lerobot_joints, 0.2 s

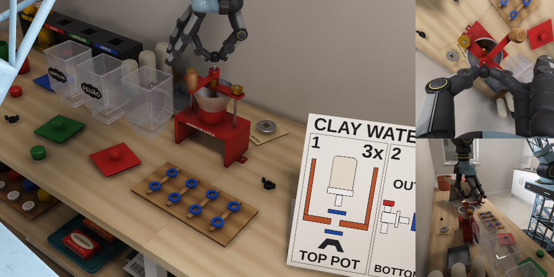R joints 7 36 26 90 -18 59 -111, 768 136 274, 0 0 -100, -71 71 0, 14, tips 0 -21 175, 30 102 174, 0 17 177, -30 99 174. Torso joints 493. Camera 22 -457 728, 62 51 -59, 64 -76 2
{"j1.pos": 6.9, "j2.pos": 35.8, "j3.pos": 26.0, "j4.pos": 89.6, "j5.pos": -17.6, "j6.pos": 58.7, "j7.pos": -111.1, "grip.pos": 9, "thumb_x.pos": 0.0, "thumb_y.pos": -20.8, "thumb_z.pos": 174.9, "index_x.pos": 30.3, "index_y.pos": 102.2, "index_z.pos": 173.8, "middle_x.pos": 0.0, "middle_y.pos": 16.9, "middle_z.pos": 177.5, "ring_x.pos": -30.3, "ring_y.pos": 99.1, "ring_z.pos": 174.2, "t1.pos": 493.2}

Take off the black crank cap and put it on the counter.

{"j1.pos": 6.9, "j2.pos": 35.8, "j3.pos": 26.0, "j4.pos": 89.6, "j5.pos": -17.6, "j6.pos": 58.8, "j7.pos": -111.1, "grip.pos": 0, "thumb_x.pos": 0.0, "thumb_y.pos": 7.7, "thumb_z.pos": 160.5, "index_x.pos": 30.3, "index_y.pos": 108.1, "index_z.pos": 169.7, "middle_x.pos": 0.0, "middle_y.pos": -27.8, "middle_z.pos": 149.7, "ring_x.pos": -30.3, "ring_y.pos": 95.1, "ring_z.pos": 175.9, "t1.pos": 493.2}
